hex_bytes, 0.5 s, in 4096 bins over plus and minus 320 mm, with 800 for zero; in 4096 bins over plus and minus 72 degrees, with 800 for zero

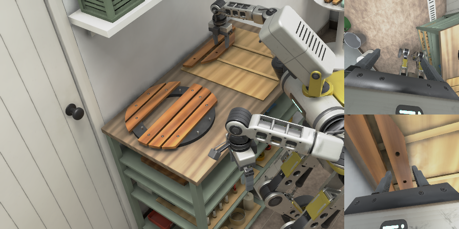R 67 1294 1883, 0 100 0, 78 0 -63, 55. L 58 1046 849, 0 100 0, -26 0 96, 110. Base. Camera 1349, -10 68 73, 99 14 0

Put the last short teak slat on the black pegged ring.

8007FE8208008008007F1800800800800800800000800800800
